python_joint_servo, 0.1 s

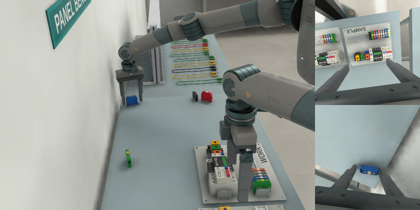R joints 70 46 -95 29 -79 68 -115, 660 -658 25, 0 0 -100, 99 11 0, 77. L joints 96 56 -100 127 89 -84 60, 483 274 247, 0 0 -100, 17 98 0, 128. Torso joints 855. Base. Camera 766 928 834, -13 -87 -47, -98 18 -6
right.servo_j([1.216, 0.810, -1.659, 0.512, -1.381, 1.188, -2.009])
right.gripper.move(0.077)
left.servo_j([1.672, 0.986, -1.737, 2.215, 1.559, -1.467, 1.050])
left.gripper.move(0.128)
torso.move(0.855)
base.move(0.000, 0.000, 0.000)

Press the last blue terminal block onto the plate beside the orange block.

right.servo_j([1.216, 0.809, -1.658, 0.510, -1.380, 1.189, -2.010])
